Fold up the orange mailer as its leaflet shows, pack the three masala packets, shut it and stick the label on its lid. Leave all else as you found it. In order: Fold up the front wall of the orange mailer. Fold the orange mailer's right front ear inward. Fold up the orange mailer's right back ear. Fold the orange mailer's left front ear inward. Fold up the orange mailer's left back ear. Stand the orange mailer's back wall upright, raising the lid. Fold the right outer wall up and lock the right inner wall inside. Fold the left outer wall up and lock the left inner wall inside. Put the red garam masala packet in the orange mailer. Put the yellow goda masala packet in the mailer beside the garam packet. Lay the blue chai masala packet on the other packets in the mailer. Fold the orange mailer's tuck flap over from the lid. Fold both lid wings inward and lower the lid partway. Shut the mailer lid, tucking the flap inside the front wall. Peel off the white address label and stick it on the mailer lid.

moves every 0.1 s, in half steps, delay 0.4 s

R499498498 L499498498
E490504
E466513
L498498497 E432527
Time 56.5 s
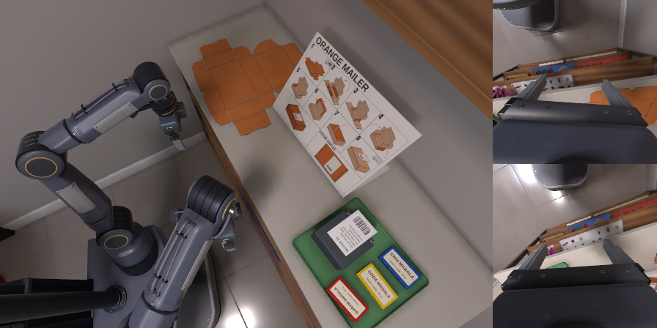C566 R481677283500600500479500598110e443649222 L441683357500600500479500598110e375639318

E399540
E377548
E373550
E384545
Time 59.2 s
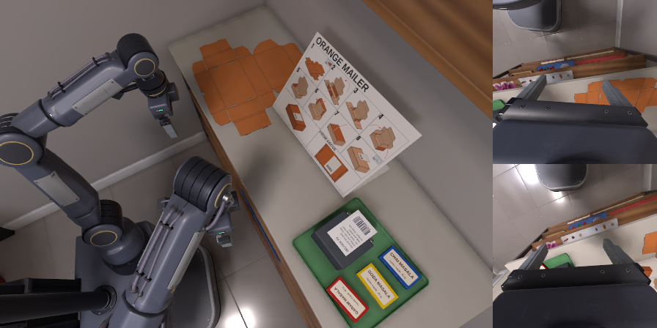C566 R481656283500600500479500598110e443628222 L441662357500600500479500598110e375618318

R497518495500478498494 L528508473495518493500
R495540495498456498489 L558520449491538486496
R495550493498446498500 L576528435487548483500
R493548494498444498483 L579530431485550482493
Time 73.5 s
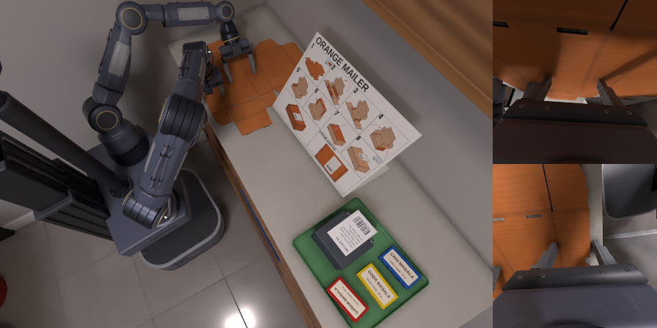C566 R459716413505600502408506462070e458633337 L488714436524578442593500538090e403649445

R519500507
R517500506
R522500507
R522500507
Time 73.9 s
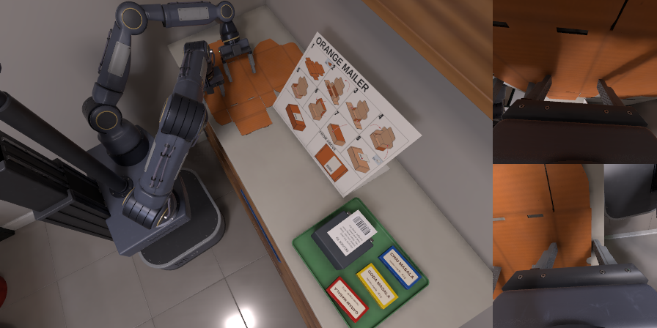C566 R460716413505600502408505462070e459634338 L488714436524578442593500538090e403649445

hold
hold
R519498507
R522494507
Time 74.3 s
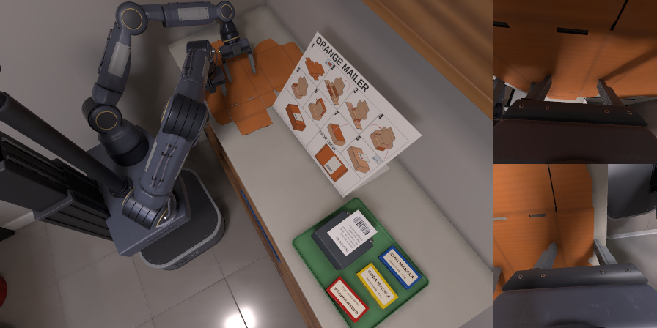C566 R461716414503600501408504461072e460634338 L488714436524578442593500538090e403650445

R522490507
R519488507
hold
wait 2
R517490506
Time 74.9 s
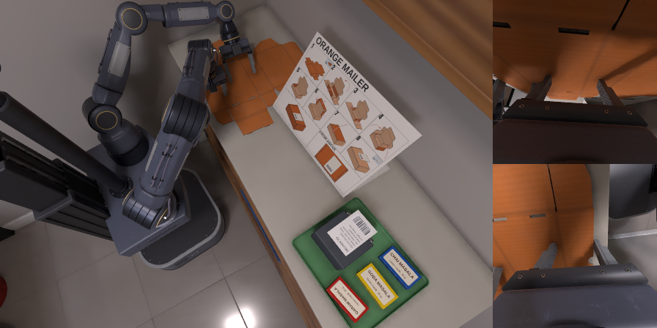C566 R462715414503600501408503461072e460634338 L488714436524578442592500538090e403650445

R519482507
R521476508
R525474509
R527474510
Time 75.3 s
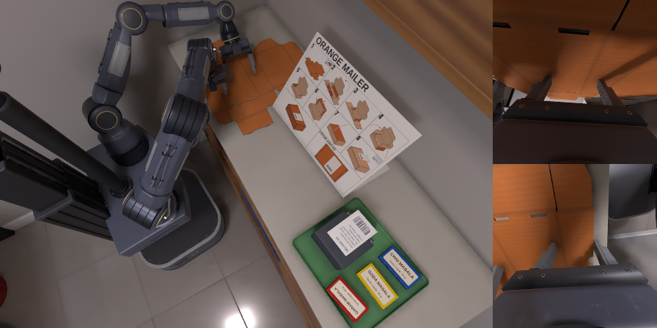C566 R462714414503600501408503461072e460634338 L488714436524578442592500538090e403650445

R529476511
R525486509
hold
hold
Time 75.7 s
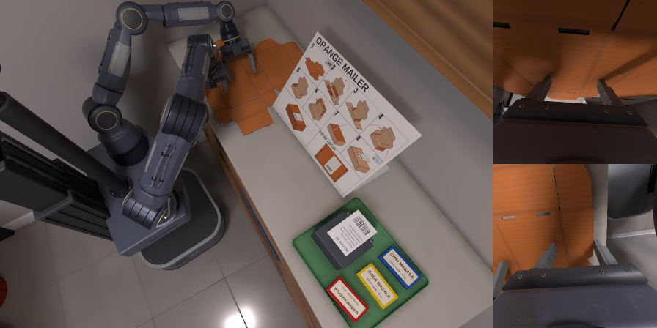C566 R463710414503600501408503461072e459634338 L488714436524578442592500538090e403650445

hold
R524494508
R527488510
R514498504
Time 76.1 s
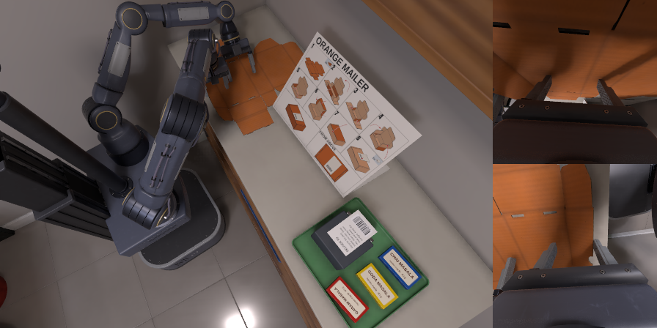C566 R464707415503600501408503461072e459634338 L488714436524578442592500538090e403650445

R497510498
R485518493
R479522489
R474528489
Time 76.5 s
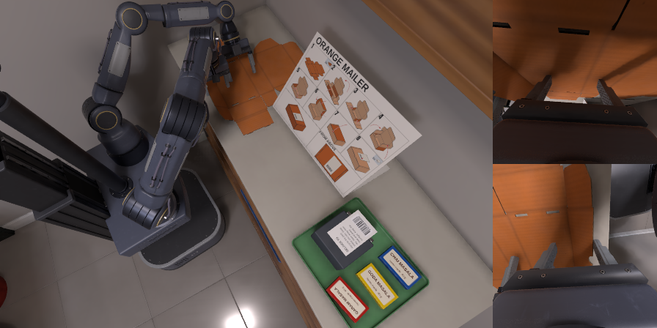C566 R466705415503600501408503461071e459634338 L488714436524578442592500538090e403650445

R479536489
R490532494
R498522499
R502512501
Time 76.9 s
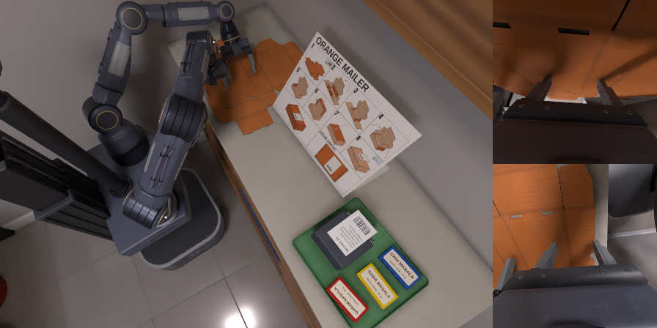C566 R462709414505600502408506462070e458632336 L488714436524578442592500538090e403649445

hold
R501500498
hold
R503498499
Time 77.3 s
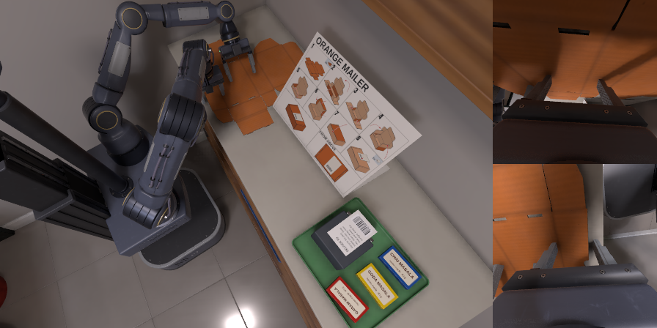C566 R460715413505600502408506462070e458633337 L488714436524578442592500538090e403649445

R508498503
R516498505500498500495
R514488504
R506478501499498502485
R506470501
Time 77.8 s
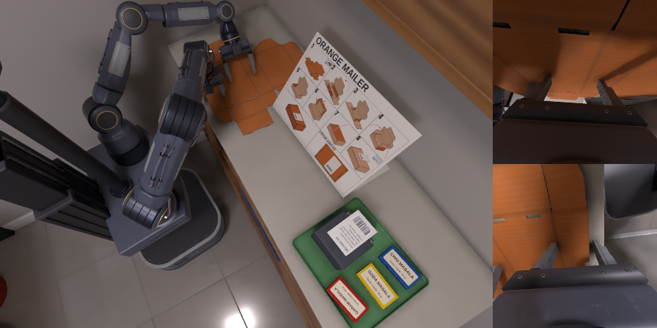C566 R460715413505600502408506462070e458633337 L488714436524578442592500538090e403649445

R512466503498500503478
R524470508499502506500
R532474513499502506489
R536478513
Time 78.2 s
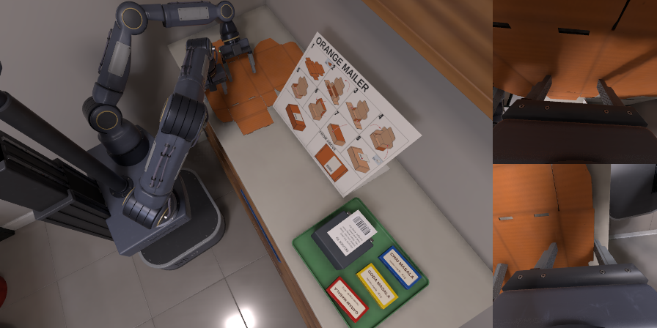C566 R462712414504600502408504460060e459633337 L488714436524578442592500538090e403650445

R538486514500500500493
R535494512
R531504510
R531510510
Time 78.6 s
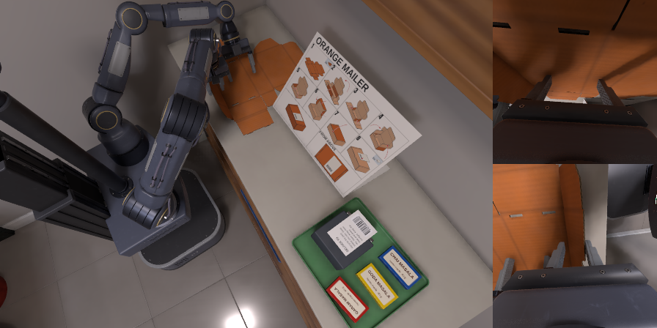C566 R466705416500600500408500461035e460635339 L488714436524578442592500538090e403649445

R533512511
R530516512
R527520510
R522520507
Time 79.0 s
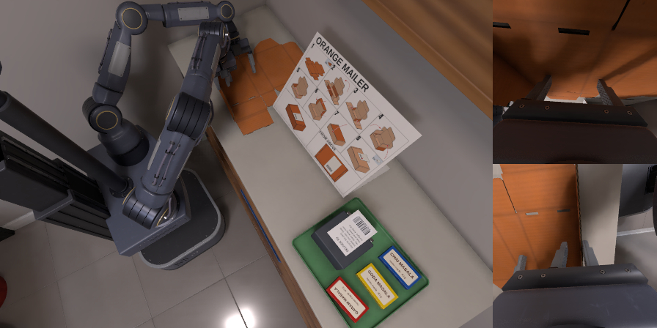C566 R472704418500600500408500460028e462638341 L488714436524578442592500538090e403649445

R514516504
R511510502
R504506500
R494496494
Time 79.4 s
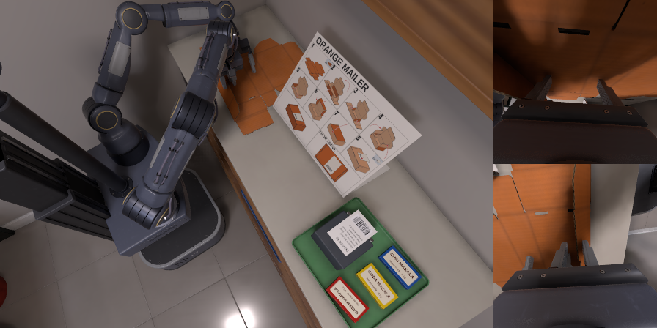C566 R477707420500600500408500461028e463641344 L488714436524578442592500538090e403649445

R483486489
R474484486500500500503
R467488484
R461494483
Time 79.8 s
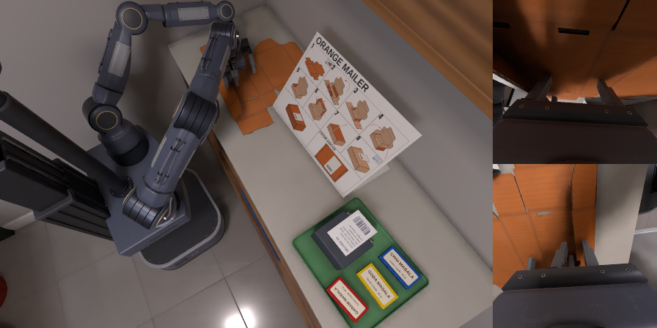C566 R478708421500600500408500461028e463641344 L488714436524578442592500538090e403649445

R460500482
R472502487500500500503
hold
hold
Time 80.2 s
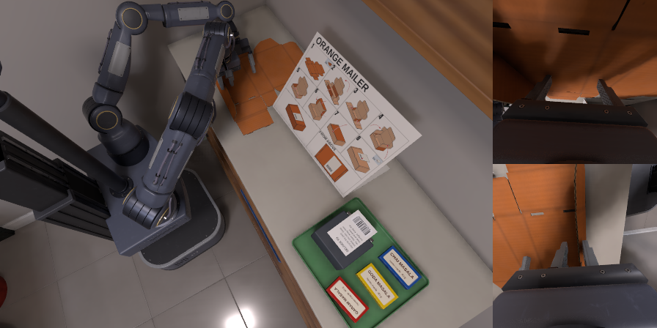C566 R472705418500600500408500461028e461637340 L488714436524578442592500538090e403649445

hold
hold
hold
R501476498
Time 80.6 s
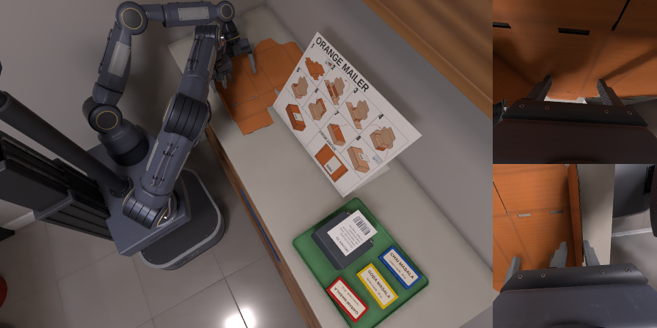C566 R467705416500600500408500461031e460635339 L488714436524578442592500538090e403649445

R499454494500500500508 L497538493
R484450473 L497528493
R469462448500500500519e492466445 L495518492
R457478426e491460428 L487516490
R454494419500500500524 L480514487
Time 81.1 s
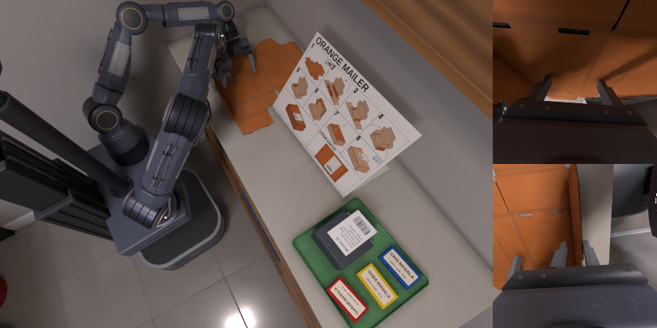C566 R467700416500600500408500461031e459634338 L488714436524578442592500538090e403649445

R449500416 L471516486
R450500417500500500508 L468516487
R457500426 L468516487
R464500440 L473518490
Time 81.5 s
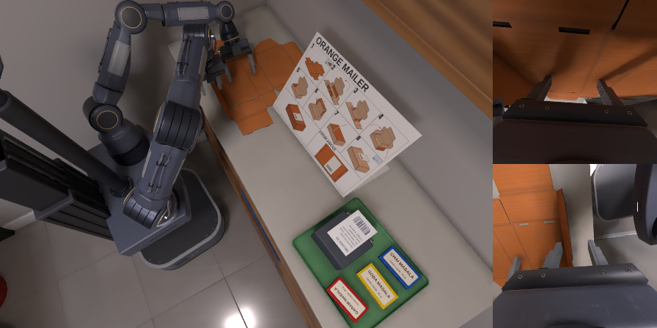C566 R459695402500600500408500461062e456626324 L487714436524578443593500538089e401647445

R479502466 L483524494
L489532495
L492536497
L492540497
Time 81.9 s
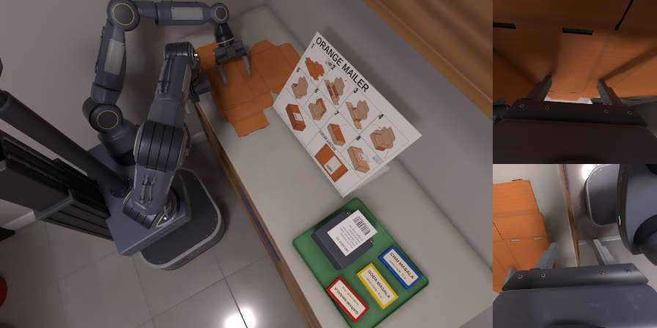C566 R450695387500600501408501461070e451620310 L482714434524578443593500538089e397644445

hold
hold
hold
hold
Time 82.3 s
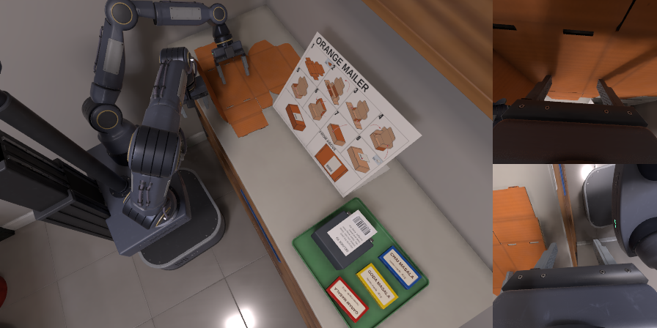C566 R449696385500600500408500461070e451620309 L482714434524578442593500538089e397645445

hold
R499498502
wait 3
R509514496
R518528494
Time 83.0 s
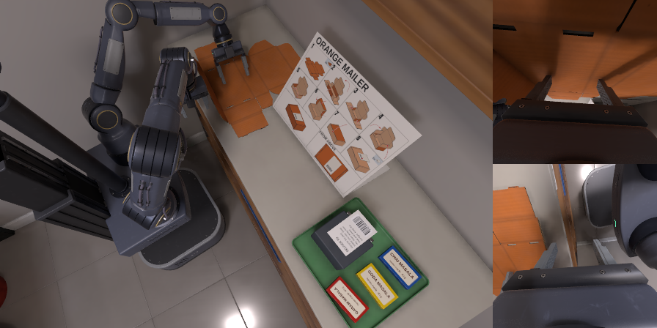C566 R449696385500600500408500461070e451620309 L482714434524577441593500538089e397645445

R515548495
R506560499
R500562500
R504556500
